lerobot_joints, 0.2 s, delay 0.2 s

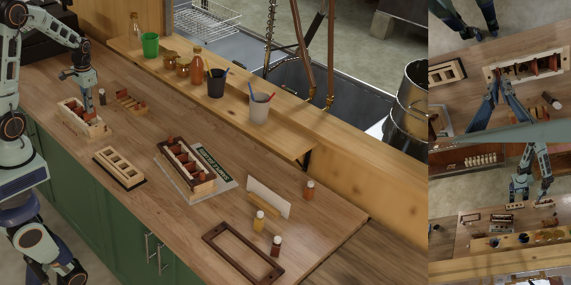R joints -13 13 4 122 -2 46 19, 397 111 1048, 0 -1 -100, 0 100 -1, 7. Torso joints 432. Base. Camera -349 -1344 2103, 57 55 -61, 72 -69 4
{"j1.pos": -13.3, "j2.pos": 12.7, "j3.pos": 4.1, "j4.pos": 122.1, "j5.pos": -1.6, "j6.pos": 45.6, "j7.pos": 18.6, "grip.pos": 5, "t1.pos": 432.0, "forward.pos": 0.0, "left.pos": 0.0, "turn_left.pos": 0.0}

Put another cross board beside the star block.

{"j1.pos": -13.5, "j2.pos": 13.4, "j3.pos": 4.0, "j4.pos": 122.2, "j5.pos": -2.3, "j6.pos": 44.6, "j7.pos": 18.8, "grip.pos": 0, "t1.pos": 432.0, "forward.pos": 0.0, "left.pos": -0.1, "turn_left.pos": 0.0}
